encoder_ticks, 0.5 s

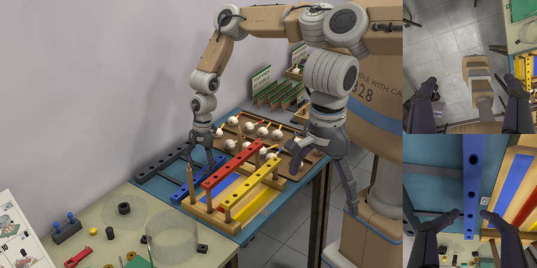R joints 71 78 -123 89 -24 -1 -8, 293 -533 50, 23 8 -97, -31 95 0, 38, tips 0 -28 145, 0 27 146. L joints 133 0 -116 81 -72 46 -102, 399 92 430, 0 0 -100, 0 -100 0, 126, tips 0 75 146, 0 -74 147. Torso joints 635. Base. Camera 917 538 994, -43 -72 -54, -82 56 -8
2853,2935,653,3061,1772,2034,1955,38,0,-28,145,0,27,146,3560,2049,724,2966,1228,2573,886,126,0,75,146,0,-74,147,635,0,0,2048

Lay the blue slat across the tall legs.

2831,2919,650,3045,1798,2033,1961,33,0,-24,145,0,23,146,3560,2048,723,2965,1228,2574,885,126,0,75,146,0,-74,147,635,0,0,2048
